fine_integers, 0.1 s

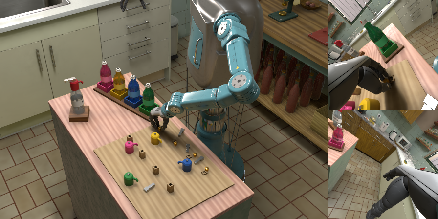R 357 -426 1124, 0 0 -100, 100 0 0, 96, tips 15 -12 123, 21 106 124, 4 106 125. L 360 321 909, -1 0 -100, -64 77 0, 15, tips 15 -32 125, 24 -63 125, 6 -62 125. Base. Camera 609 1622 2098, -16 -76 -63, -98 20 0
35694,-42567,112436,-22207,-22219,-2,9600,1502,-1201,12308,2122,10562,12425,404,10632,12533,35993,32052,90910,10747,-29455,12,1515,1545,-3217,12462,2382,-6311,12526,617,-6153,12534,0,0,0

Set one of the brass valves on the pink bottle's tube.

35697,-42563,112434,-22208,-22218,-1,9600,1500,-1198,12309,2123,10560,12426,403,10630,12534,36001,32067,90947,10753,-29457,9,619,1546,-3717,12462,2382,-5811,12526,617,-5653,12534,-10,8,-2
